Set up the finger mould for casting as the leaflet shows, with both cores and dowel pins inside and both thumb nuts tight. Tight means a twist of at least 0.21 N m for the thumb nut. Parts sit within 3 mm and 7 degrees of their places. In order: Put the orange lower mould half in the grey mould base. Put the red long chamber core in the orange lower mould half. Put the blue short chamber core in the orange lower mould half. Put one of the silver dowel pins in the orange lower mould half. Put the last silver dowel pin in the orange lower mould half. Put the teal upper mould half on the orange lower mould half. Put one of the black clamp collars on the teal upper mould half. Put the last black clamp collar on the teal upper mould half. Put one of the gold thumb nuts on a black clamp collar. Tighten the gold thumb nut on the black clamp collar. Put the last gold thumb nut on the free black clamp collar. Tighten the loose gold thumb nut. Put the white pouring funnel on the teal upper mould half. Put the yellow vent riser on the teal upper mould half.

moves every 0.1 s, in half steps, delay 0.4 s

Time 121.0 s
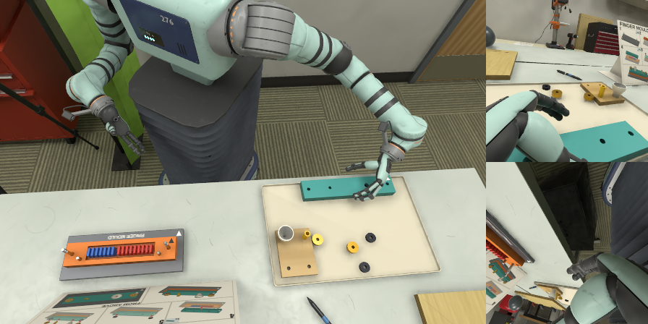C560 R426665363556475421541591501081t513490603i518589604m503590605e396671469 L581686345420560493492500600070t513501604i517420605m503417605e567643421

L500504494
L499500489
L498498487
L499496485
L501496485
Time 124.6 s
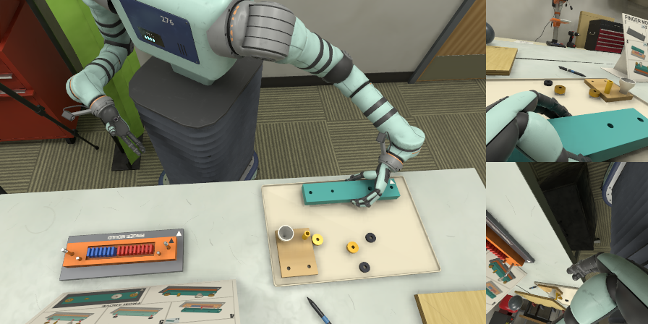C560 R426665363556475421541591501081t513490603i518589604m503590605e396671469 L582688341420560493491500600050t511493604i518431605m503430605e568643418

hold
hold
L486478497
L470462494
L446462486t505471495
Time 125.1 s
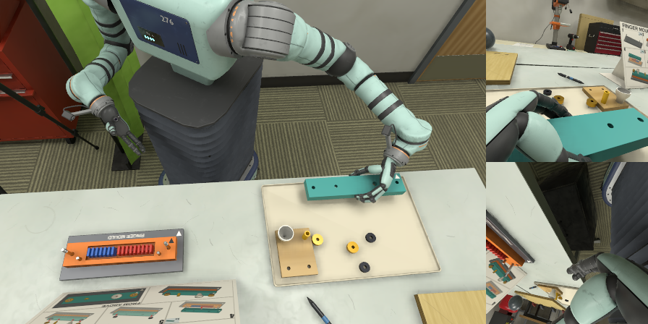C560 R426665363556476421541591501081t513490603i518589604m503590605e396671469 L582682341420560493491499600050t511493604i518431605m503430605e569641420

L425466479
L409468475499500502500
L401472473e478516516
L400476472
L398480472
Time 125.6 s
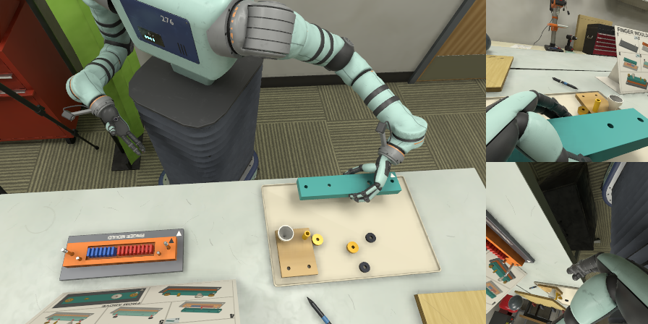C560 R426665363556475421542591501081t513490603i518589604m503590605e396671469 L571675338420560493491499600050t513494605i518431605m503430605e567639425

L400482472
L400482472
L398482472e489524483
L396484471502500501500e489530475
L398486472
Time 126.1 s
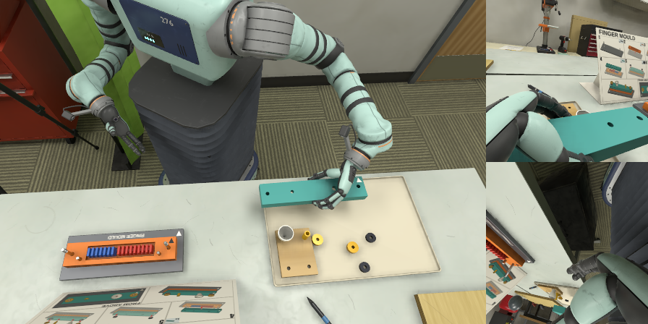C560 R426665363556475421542591501081t513490603i518589604m503590605e396672469 L543670330420560493491499600050t513494605i518431605m503431605e563643428

L398488472
L398488472t502470495e476548454
L398488472e463556447
L398488472e455558440
L398490472e445558437
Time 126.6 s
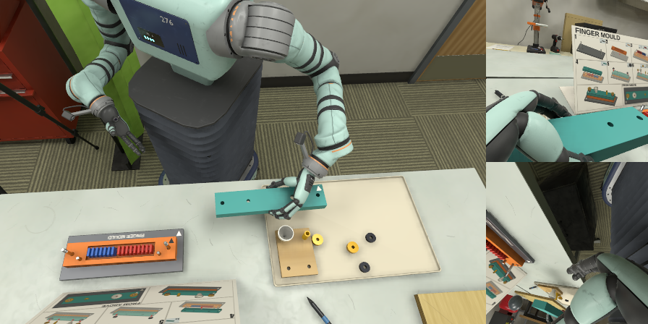C560 R426665363556475421542591501081t513490603i518589604m503590605e396672469 L515667322420560494491498600050t513494605i518431605m503431605e560651420

L398490472e435554436
L400490472e426548437
L400492472502500501500e438538433
L400492472e452528429
L400492472e457518426
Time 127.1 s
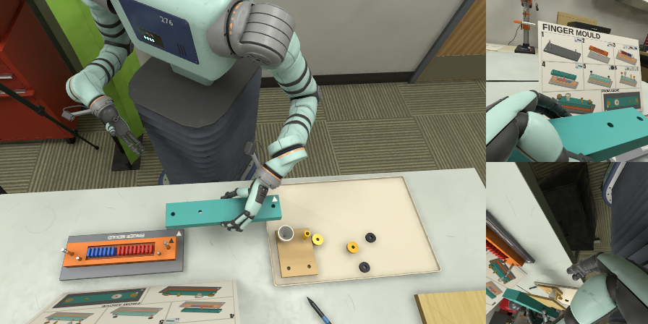C560 R426665363556476421542591501081t513490603i518589604m503590605e396672469 L487665314420560494491498600050t513494605i518431605m503431605e546667404

L400494472e447516431
L399496474e447510431
L401498475e455504428
L405500474e458498431
L411502476e462494432
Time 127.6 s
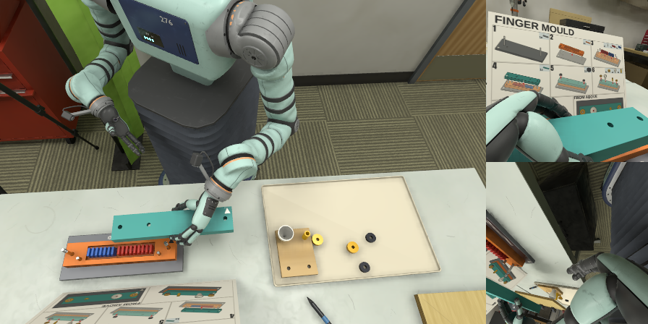C560 R426665363556476421542591501081t513490603i518589604m503590605e396671469 L459664306420559494491498600050t513494605i518431605m503431605e530674385

L424504481e463492447
L442510485e470494463
L465516492e488496479
L486522497
L498514499
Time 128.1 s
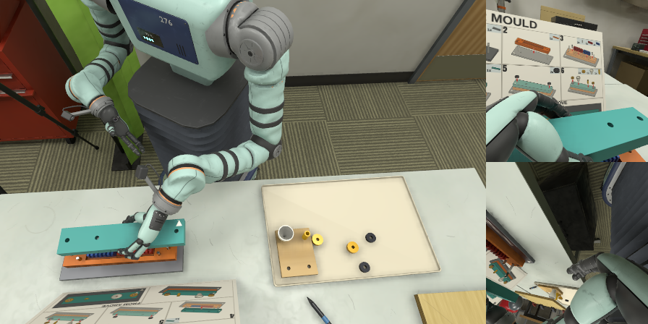C560 R426665363556475421542591501081t513490603i518589604m503590605e396672469 L433665299420559494491498600050t513494605i518431605m503431605e517674367

hold
hold
hold
hold
L503498503
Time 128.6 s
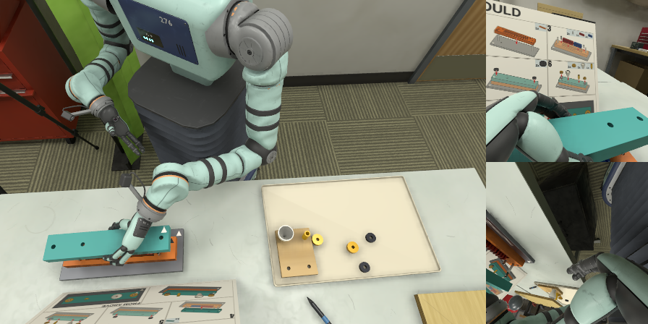C560 R426665363556475421542591501081t513490603i518589604m503590605e396672469 L428670297420559494491498600050t513494605i518431605m503431605e516673365

L505498504
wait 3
L502498501
L502500501498502499500
L502500501
L502500501497502501500
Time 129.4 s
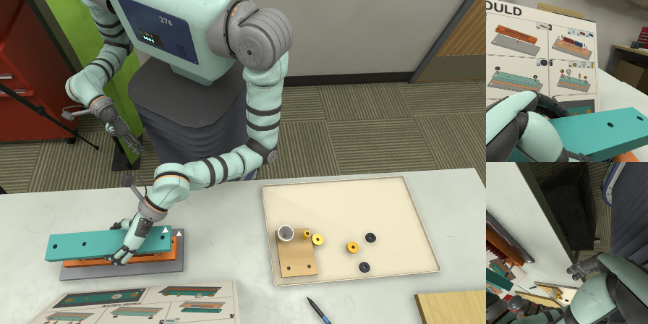C560 R426665363556475421542591501081t513490603i518589604m503590605e396672469 L429670298420559494491498600050t513494605i518431605m503431605e516673365

L502502501
L501502503
L500500500
hold
L502498501
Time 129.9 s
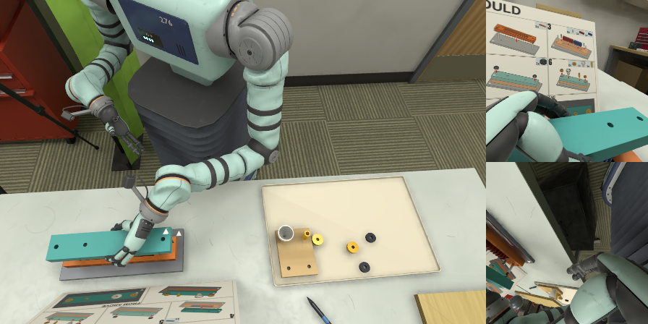C560 R426665363556475421542591501081t513490603i518589604m503590605e396672469 L429671297420559494492499600050t513494605i518431605m503431605e518673365

L503498503
L503496505
hold
L499496504
L499498502
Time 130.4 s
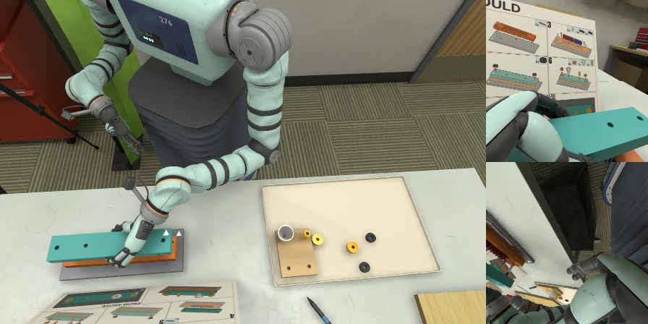C560 R426665363556475421542591501081t513490603i518589604m503590605e396672469 L429672297420559494492499600050t513494605i518431605m503431605e518673365

L500498500
hold
L502496501
L502498501
hold
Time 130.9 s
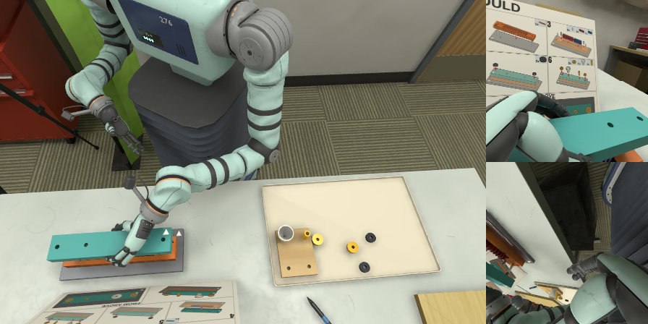C560 R426665363556475421542591501081t513490603i518589604m503590605e396672469 L428673297420559494492499600050t513494605i518431605m503431605e518673365

L501498503
hold
hold
hold
L501502503501500498500
L501506503
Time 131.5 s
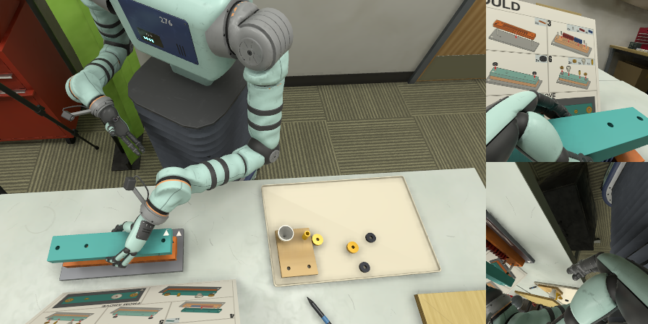C560 R426665363556475421542591501081t513490603i518589604m503590605e396672469 L429673297420559494492499600050t513494605i518431605m503431605e518673366

L501506503
L502504501
L502502501
L499502502
L499500502
L502496501
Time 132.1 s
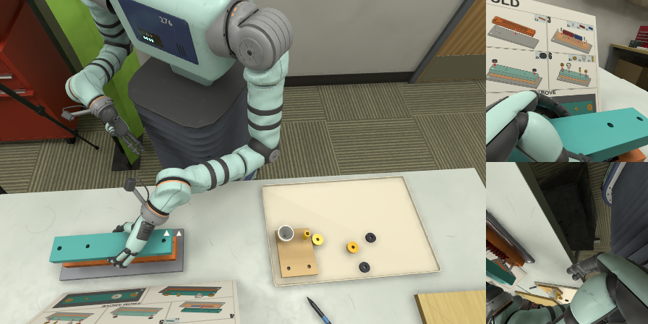C560 R426665363556475421542591501081t513490603i518589604m503590605e396672469 L429675297420560495492499600050t513494605i518431605m503431605e518673366

L504496501
hold
L503496503
L503496505
L501498504
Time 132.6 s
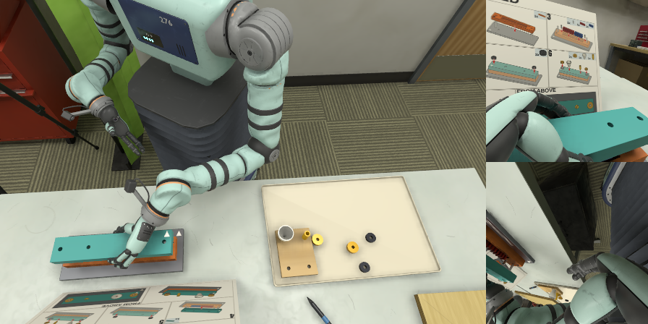C560 R426665363556475421542591501081t513490603i518589604m503590605e396672469 L428676297420560495492499600050t513494605i518431605m503431605e518673366

L499498502
hold
L498496499
L498498499
L502498501
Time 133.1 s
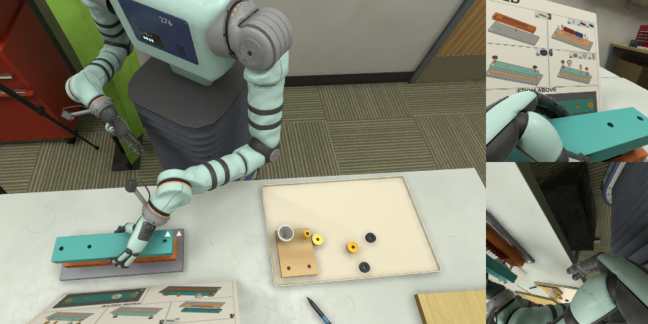C560 R426665363556475421542591501081t513490603i518589604m503590605e396672469 L429676297420560495492499600050t513494605i518431605m503431605e518674367

L504496501
L504496501
hold
L501498503
hold
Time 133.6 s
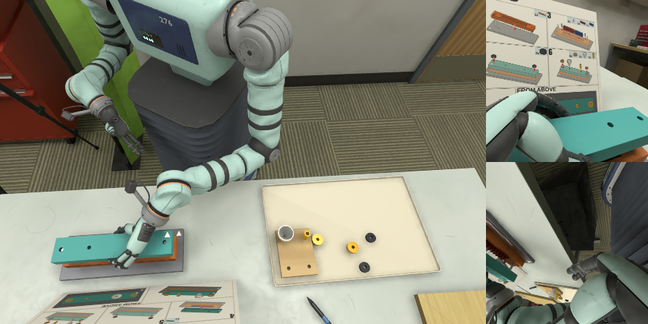C560 R426665363556475421542591501081t513490603i518589604m503590605e396672469 L429677297420560495492499600050t513494605i518431605m503431605e518673366

hold
L501496503
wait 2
L499500502
L499504502
L501510503
L501514503
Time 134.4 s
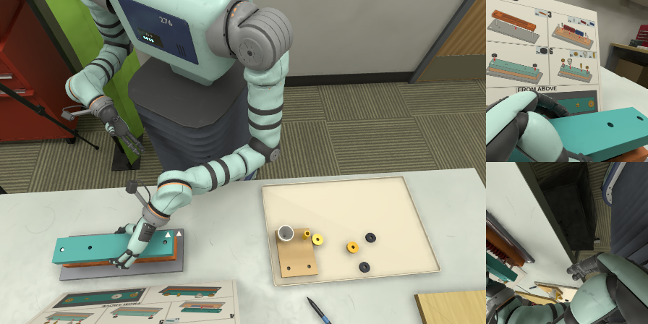C560 R426665363556475421542591501081t513490603i518589604m503590605e396672469 L429677297420560495492499600050t513494605i518431605m503431605e518674367

L502516501
L502514501
L501510503e507498498
L501506503
L502504501
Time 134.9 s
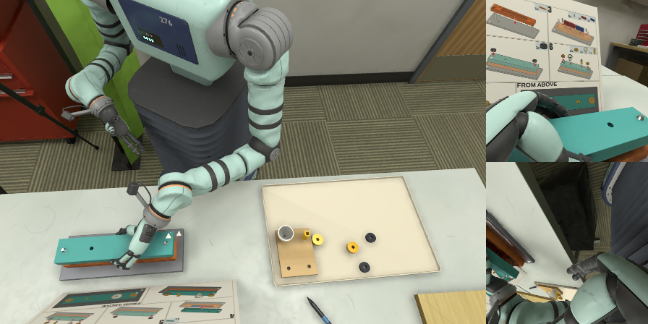C560 R426665363556475421542591501081t513490603i518589604m503590605e396672469 L428681297420560495492499600050t513494605i518431605m503431605e519674368

L502502501
hold
hold
L501498503t501478497i499514498m501508499
Lt500492500i499505500m500503500
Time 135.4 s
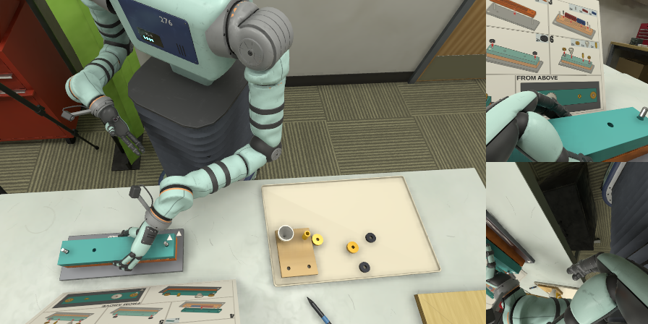C560 R426665363556475421542591501081t513490603i518589604m503590605e396671469 L429684297420560495492499600050t513494605i518431605m503431605e519674368

L501496503t500501500i500499500m500499500
Lt500501500i500499500
Lt500501500i500498500m500498500
Lt500502500i500498500m500498500
Lt500505500i500494500m500494500
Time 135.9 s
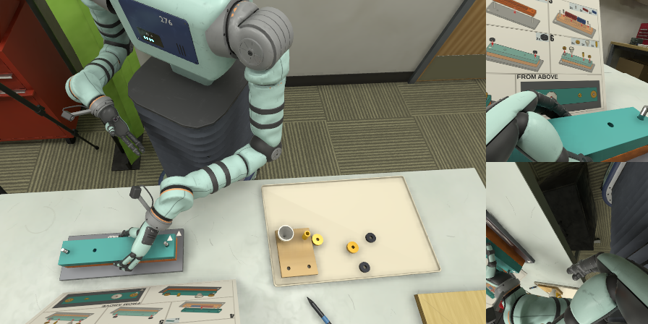C560 R426665363556475421542591501081t513490603i518589604m503590605e396671469 L429684297420560495492499600052t512495605i518430605m503430605e519674368

Lt501507500i500492500m500492500
Lt500504500
hold
hold
hold
L500494500
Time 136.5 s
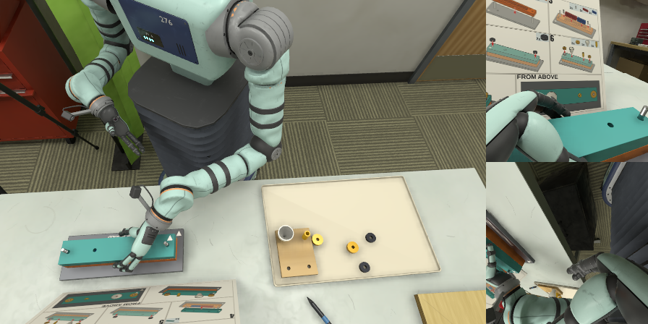C560 R426665363556475421542591501081t513490603i518589604m503590605e396672469 L429684297420560495492499600068t513502605i518421606m503421605e519674368

L500484500
L501470503
L509454503499500497500
L524446504499502496500t500498500i500502500m500503500
L558458505500504494500t500492500i500508500m500508500
L589476507501504490500t500488500i500511500m500512500e580484493
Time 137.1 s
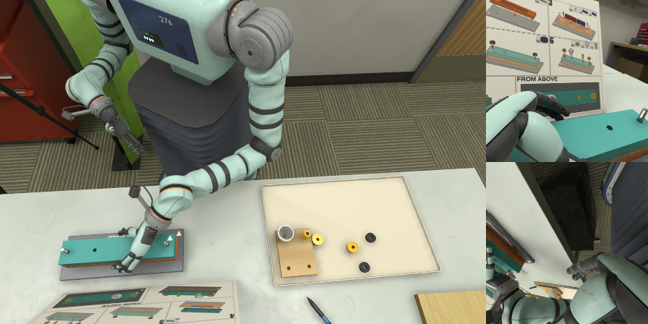C560 R426665363556475421542591501081t513490603i518589604m503590605e396672469 L429681297420560495492499600069t512502605i518421605m503420605e519673367

L602486509500506487500t500489500i500511500m500512500
L607490509500506487500t500490500i500504500m500505500
L607492509500506487500t500497500i500505500m500504500
L606494511501508485500t500497500
L604494510501508484500
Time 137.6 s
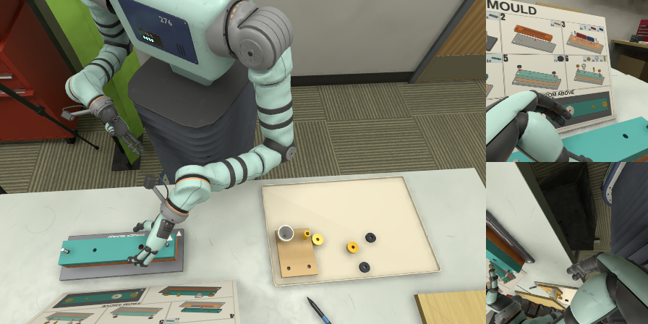C560 R426665363556475421542591501081t513490603i518589604m503590605e396672469 L446673299425566497495499600048t512492605i518431606m503431605e534670366

L605494508500508481500t501489498i500508499m500505499
L605496508500508481500t500498500i500502500m500501500
L604496510500508481500t500501500i500499500
L604496510499508478500
L604496510497508478500
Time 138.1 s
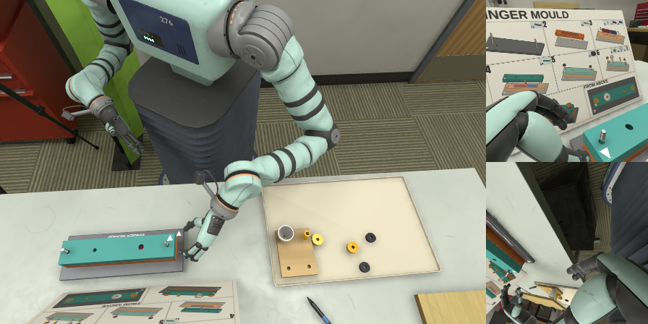C560 R426665363556475421542591501081t513490603i518589604m503590605e396672469 L476672301435576502502500600037t513485604i518436605m503435605e561656369

L602498509497510478500t500501500
L602498509498510476500
L602498511498508476500e534428537
L602500511497508478500e524440540
L602500509497510478500e519448538
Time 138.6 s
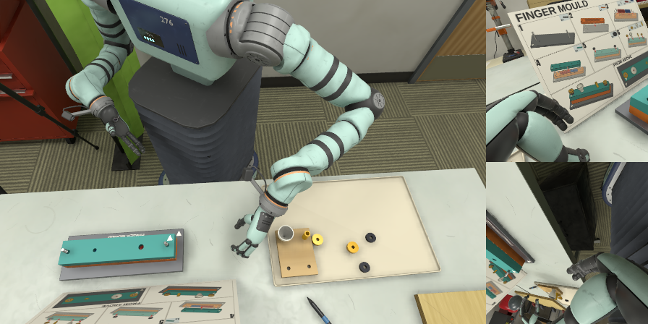C560 R426665363556475421542591501081t513490603i518589604m503590605e396672469 L506672303452587505510500599037t513486604i518436605m503436605e580633378

L602500509497508478500
L602502511496508480500
L602502511496508480500
L602504511496506482500
L602506511497506484500
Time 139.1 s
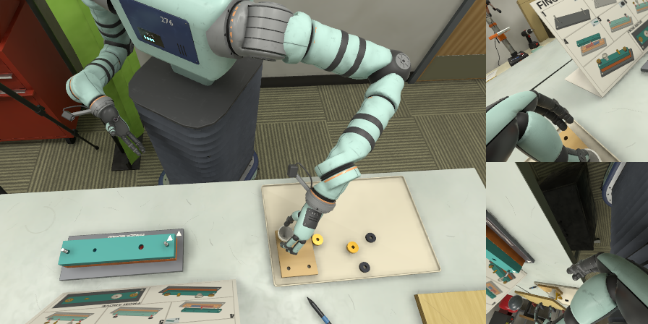C560 R426665363556475421542591501081t513490603i518589604m503590605e396672469 L535673305472596505519500598038t513486604i518436605m503436605e587617389

L604506512497506484500
L600506511497506484500
L598510510496506486500
L592512510496504488500
L578514507498504489500
